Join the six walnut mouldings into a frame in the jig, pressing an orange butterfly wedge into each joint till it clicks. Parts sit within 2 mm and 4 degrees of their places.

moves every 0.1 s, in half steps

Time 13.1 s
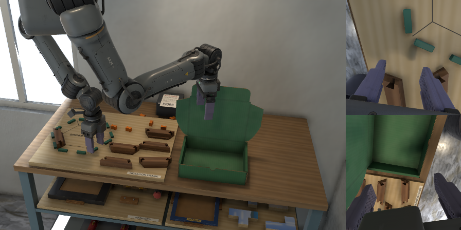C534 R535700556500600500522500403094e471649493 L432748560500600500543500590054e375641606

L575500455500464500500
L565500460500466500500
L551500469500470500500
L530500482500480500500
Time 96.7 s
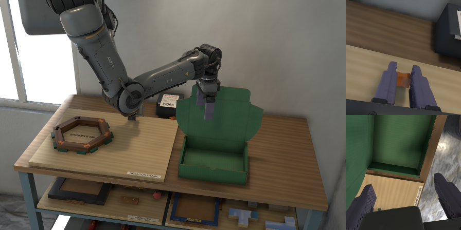C534 R535700556500600500522500403094e471649493 L465749629505558581600500494023e434644630

L488524482533486498500
L494524488524490500500
L498518496516496501500
L498512503
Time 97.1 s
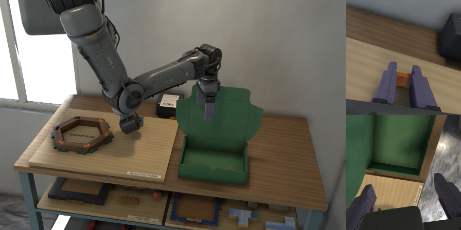C534 R535700556500600500522500402094e471649493 L464753626499543590600500502023e437651610

L499510502502500501517
L499506502500500500500
hold
hold
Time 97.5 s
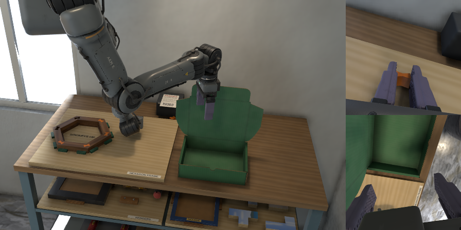C534 R535700556500600500522500403094e471649493 L464755626499541591600500501024e437652607

hold
hold
hold
hold
L501490498493500500500
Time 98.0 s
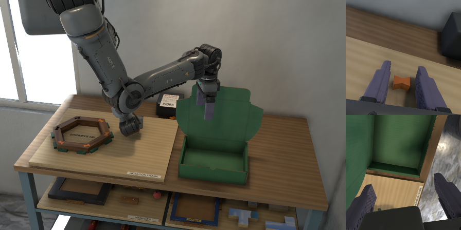C534 R535700556500600500522500403094e471649493 L463755627499541591600500501040e437652607

L501480498483500500500
L501468503474498499500
L500464500465498498500
L499478497462500498500
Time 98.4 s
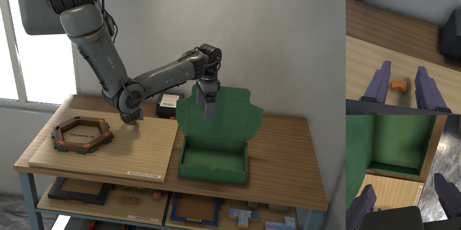C534 R535700556500600500522500403094e471649493 L464749626498558582600500502040e432646627

L499496497461500500500
L498506496463498501500
L498508499464498499500
L499506497462498498500
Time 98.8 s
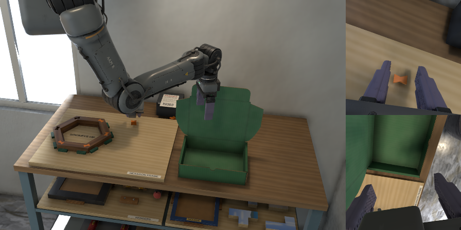C534 R535700556500600500522500403094e471649493 L463749626497576564600501503040e420641637

L501504498462498498500
L501506498462498498500
L501504498463498497500
L499502497463498497500
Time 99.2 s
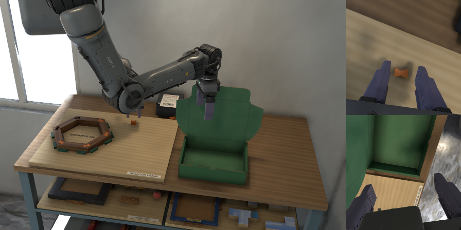C534 R535700556500600500522500403094e471649493 L463750625498593536600500505040e405639637

L501504498462498498500
L501504496462498498500e477500494
L501502496463498497500
L499502497472498498500
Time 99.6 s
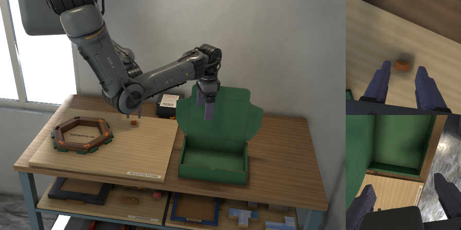C534 R535700556500600500522500403094e471649493 L464751624500600509600500506040e399639636

L501502496481498499500
hold
L500500500497500501500
hold
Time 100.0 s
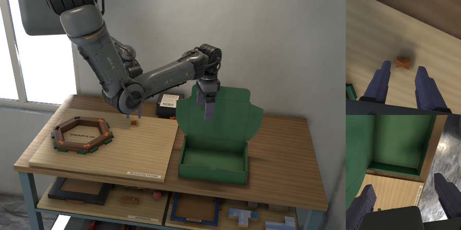C534 R535700556500600500522500403094e471649493 L463751623500600500600500507040e399639636

L500500500
hold
L501506498
L498514499500498500500
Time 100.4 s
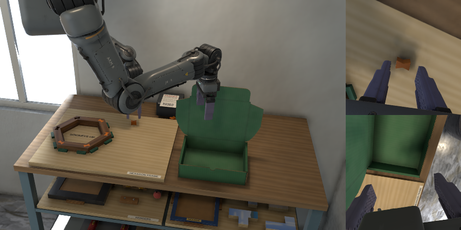C534 R535700556500600500522500403094e471649493 L463752623500600500600500507040e399639636

L498526499
L498532499
L501524498
L502514501500500500460
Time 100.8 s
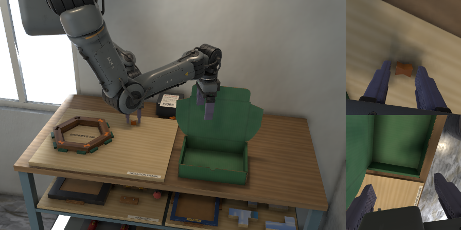C534 R535700556500600500522500403094e471649493 L463757623500600500600500508040e401641634

L500506500
L500502500
hold
hold
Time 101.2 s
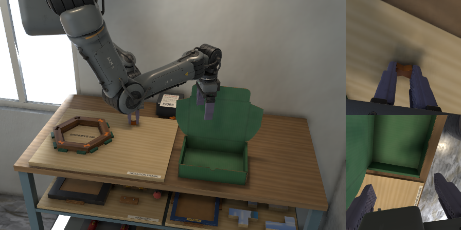C534 R535700556500600500522500403094e471649493 L463758623500600500600500508023e402641633

L500500500
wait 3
L500490500
L498478499497500501500
L486458500493498503500
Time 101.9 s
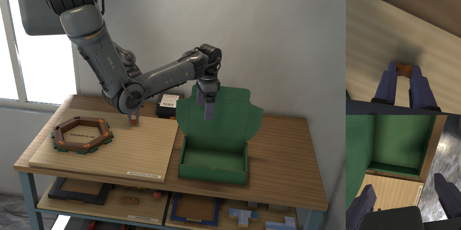C534 R535700556500600500522500403094e471649493 L463756623500600499600500508023e401641634

L471444499491494503500
L446456501492492502500
L420476500492490502500
L406492498489488502500e434460510
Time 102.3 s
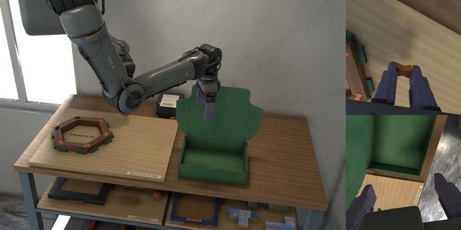C534 R535700556500600500522500403094e471649493 L452746623498600493599503514023e390634639

L407498501490488500500e438462505
L407500501492488502500e442458506
L407500501492488502500e448458505
L407500501490488500500
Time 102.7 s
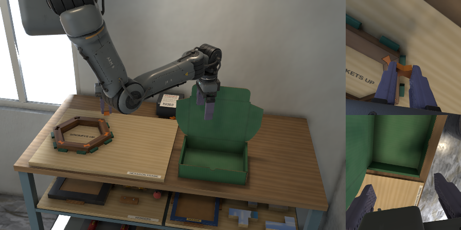C534 R535700556500600500522500403094e471649493 L431746623498599485597505523023e377625640

L407500501490488500500
L407500501492490502500
L410500500493490500500
L420500500491488499500
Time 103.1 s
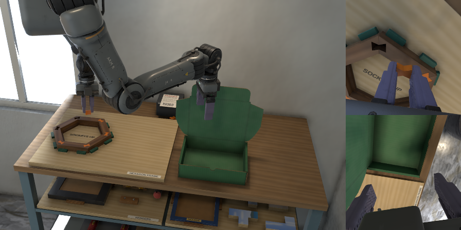C534 R535700556500600500522500403094e471649493 L410746623500598478595507531023e368615640

L432502499491488499500
L461506500493494500500
L484512499494498501500
L497512498
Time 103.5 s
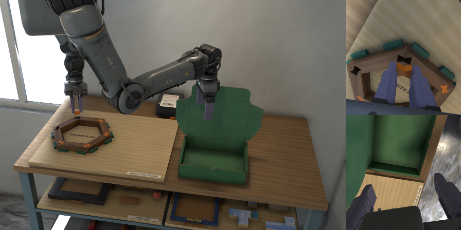C534 R535700556500600500522500403094e471649493 L400747623502596473593509535023e365613639

L498508499
hold
hold
hold
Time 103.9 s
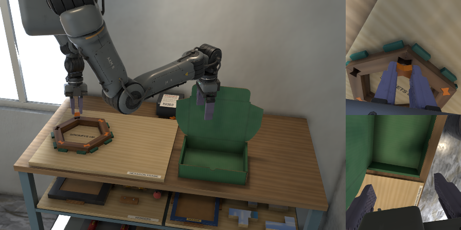C534 R535700556500600500522500403094e471649493 L400748623501596472593509535023e365614639

L500508500500498500500
L498514499
L498512499
L500508500
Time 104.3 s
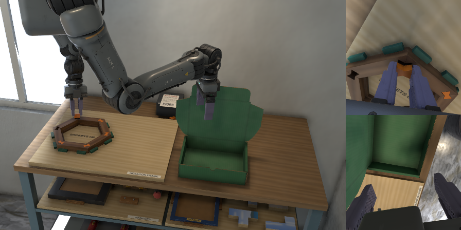C534 R535700556500600500522500403094e471649493 L400750622502596472593509536023e366616638

L502506501
L503502502501500498500
L503502502503500495500
L500504500504498491500
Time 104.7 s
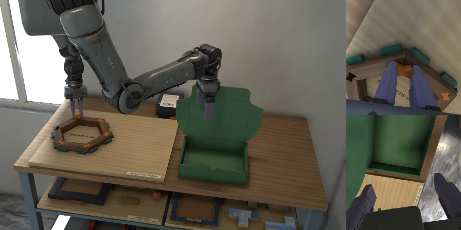C534 R535700556500600500522500403094e471649493 L400751623504596474593506536023e366616637

L498502503507498490500
L495502507509500494500
L496504502514500500500
L497506501521500505500
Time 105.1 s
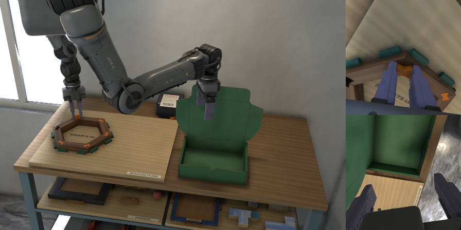C534 R536700556500600500522500403094e471649493 L400752623507598482593500537023e363615635

L497504501515500506500
hold
hold
hold
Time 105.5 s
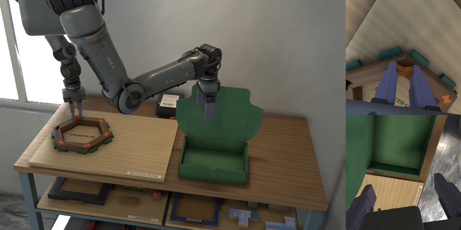C534 R535700556500600500522500403094e471649493 L400752623505599487593500537023e362616633

L499502502509500504500
L500504500517500507500
L500506500517500507500
L500506500514500505510
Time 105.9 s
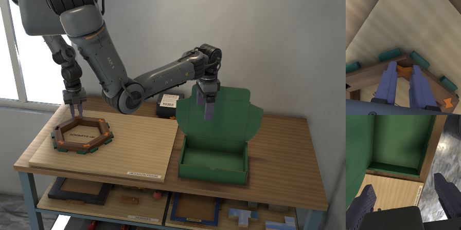C534 R535700556500600500522500403094e471649493 L400753622502600496593500537023e361617631

L500504500508500503507
hold
hold
hold
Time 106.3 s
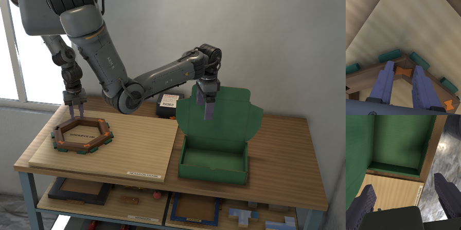C534 R535700556500600500522500403094e471649493 L400754623500600500593500537030e361618630

hold
L500498500
L500488500e492492497
L501480498
L501486498
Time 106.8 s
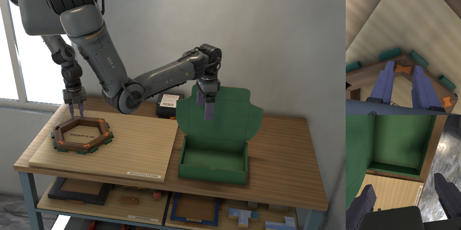C534 R535700556500600500522500403094e471649493 L400752623500600500593500537030e360616630

hold
hold
L498500499500500500470
hold
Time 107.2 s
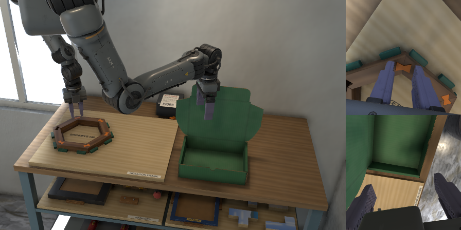C534 R535700556500600500522500403094e471649493 L400751623500600500593500537030e359616630

L500500500
hold
hold
hold
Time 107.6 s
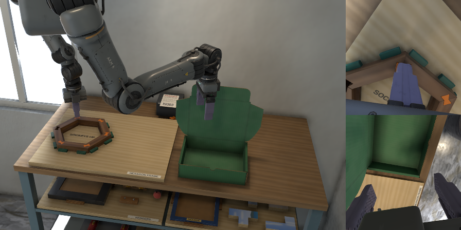C534 R535700556500600500522500403094e471649493 L400751623500600500593500537000e359616630

L500502500
L500510500
L501518498
L500520500
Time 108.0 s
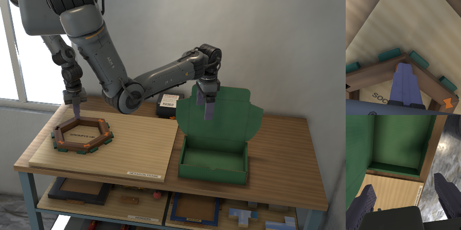C534 R535700556500600500522500403094e471649493 L400753622500600500593500537000e360617629

L500520500
L499518502
L500522500
L500526500
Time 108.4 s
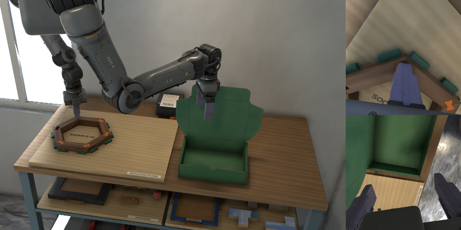C534 R535701556500600500522500403094e471649493 L400754622500600500593500537000e361618629

L500528500
hold
hold
L499516502504500501500
L502502501506500502540
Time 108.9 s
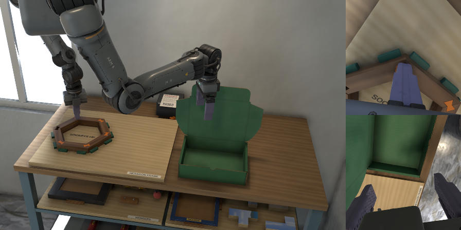C534 R535701556500600500522500403094e471649493 L400754622499600501593500537000e361618629

L513484502510502502540
L533470501514506505540
L562474502514510505540
L589490506514514505537
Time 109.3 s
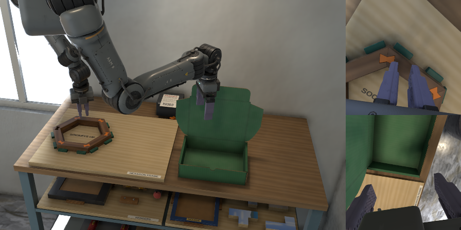C534 R535700556500600500522500403094e471649493 L408750623497599510594500533019e362619629

L601498505514516505500
L606500505515514503500
L606500505515514503500
L604500504515514503500
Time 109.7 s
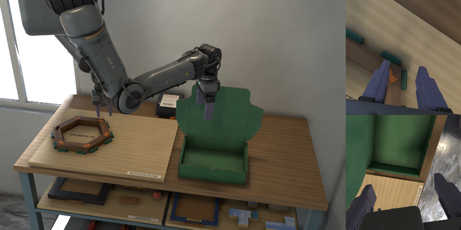C534 R535700556500600500522500403094e471649493 L434749624495597523598500520042e373630630

L604498504515514503500
L603498506515514503500
L606498505516514501500
L606500505514514500500
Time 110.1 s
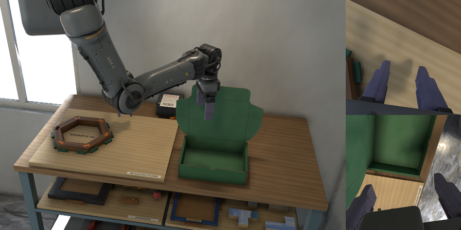C534 R535700556500600500522500403094e471649493 L454749625496594533599500511042e390639631

L606500505513514502500
L605498507514514500500
L605498510514516500500
L606498513514514500500
